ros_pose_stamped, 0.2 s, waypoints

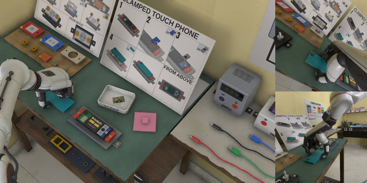R 442 507 9, 0 -1 -100, 98 20 0, 36, tips 22 26 164, 22 106 165, 9 62 106, -14 58 94, -30 55 85. Camera 179 -301 1050, 39 48 -78, 78 -63 0
pose: {position: {x: 0.4422, y: 0.5068, z: 0.0087}, orientation: {x: 0.634, y: 0.773, z: -0.003, w: 0.000}}
gripper: {position: 0.0362}
thumb: {thumb_x: 0.0216, thumb_y: 0.0264, thumb_z: 0.1638}
index: {index_x: 0.0218, index_y: 0.1059, index_z: 0.1652}
middle: {middle_x: 0.0090, middle_y: 0.0619, middle_z: 0.1056}
ring: {ring_x: -0.0138, ring_y: 0.0577, ring_z: 0.0935}
little: {little_x: -0.0300, little_y: 0.0554, little_z: 0.0846}

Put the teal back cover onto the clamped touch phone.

pose: {position: {x: 0.4423, y: 0.5063, z: 0.0065}, orientation: {x: 0.638, y: 0.770, z: -0.003, w: 0.002}}
gripper: {position: 0.0282}
thumb: {thumb_x: 0.0236, thumb_y: 0.0324, thumb_z: 0.1548}
index: {index_x: 0.0238, index_y: 0.1009, index_z: 0.1562}
middle: {middle_x: 0.0090, middle_y: 0.0619, middle_z: 0.1057}
ring: {ring_x: -0.0138, ring_y: 0.0576, ring_z: 0.0936}
little: {little_x: -0.0295, little_y: 0.0555, little_z: 0.0847}
